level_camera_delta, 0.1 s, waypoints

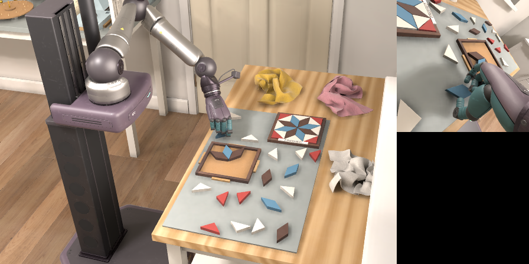R 15 1110 1571, 0 100 0, 33 0 -94, 22, tips 16 21 107, 17 72 107, 6 43 74, -10 40 66, -21 39 59. Base. Camera 1123, -4 57 82, 100 7 0

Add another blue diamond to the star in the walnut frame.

R500505500500500500501t500500500i500500500m500500500r500500500l499500499 B500500500
